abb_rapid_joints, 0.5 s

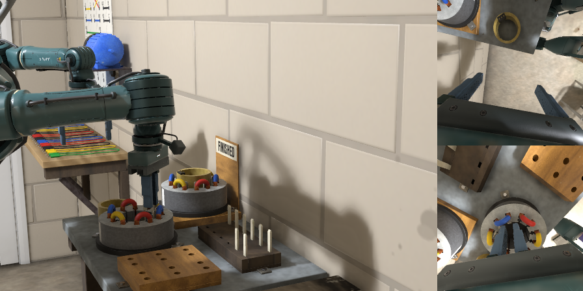R joints 97 26 -104 105 93 -78 -57, 417 -68 952, 0 -1 -100, -70 -71 0, 14. L joints 118 69 -108 128 -78 90 -32, 348 269 1047, 2 1 -100, -100 0 -2, 110. Torso joints 417. Base. Camera -1 -1438 1367, 39 90 -20, 92 -40 -2
T_ROB_R: MoveAbsJ [96.6,26.4,-103.6,105.4,92.6,-78.4,-57.4], vmax, fine, tool0;
T_ROB_R: g_MoveTo 14.0;
T_ROB_L: MoveAbsJ [117.9,68.5,-107.9,127.9,-78.1,90.3,-32.1], vmax, fine, tool0;
T_ROB_L: g_MoveTo 110.0;
Set_torso [417.0];
Set_base [0.0,0.0,0.0];

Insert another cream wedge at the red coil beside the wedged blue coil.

T_ROB_R: MoveAbsJ [98.8,34.7,-103.5,101.2,95.3,-80.4,-84.6], vmax, fine, tool0;
T_ROB_R: g_MoveTo 20.0;
T_ROB_L: MoveAbsJ [118.0,68.5,-107.8,127.8,-78.0,90.5,-32.1], vmax, fine, tool0;
Set_torso [415.7];
Set_base [0.0,0.1,0.0];
